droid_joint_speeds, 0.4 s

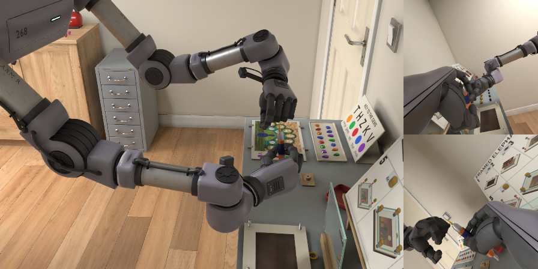R joints 31 -6 55 94 -56 -19, 627 46 212, -9 100 -4, 98 9 20, 8, tips 15 34 124, 21 58 124, 5 57 124, -12 43 56, -28 40 51. L joints 32 6 80 74 -88 -51, 583 94 232, -5 -58 -81, -38 76 -52, 15, tips 16 -25 108, 23 -67 109, 5 -43 74, -11 -40 66, -27 -38 59. Torso joints 632. Base. Camera 703 -782 712, -27 83 -49, 96 29 -3

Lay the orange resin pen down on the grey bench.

[-0.09, 0.06, 0.21, -0.01, -0.09, 0.53, 1.00, 0.000, 0.000, 0.000, 0.000, 0.000, 0.000, 0.000, 0.000, 0.000, 0.000, 0.000, 0.000, 0.000, 0.000, 0.000, -0.17, 0.03, -0.17, 0.40, 0.55, 0.88, 0.85, 0.000, 0.000, 0.000, 0.000, 0.000, 0.000, 0.000, 0.000, 0.000, 0.000, 0.000, 0.000, 0.000, 0.000, 0.000, 0.000, 0.000, 0.000, 0.000]
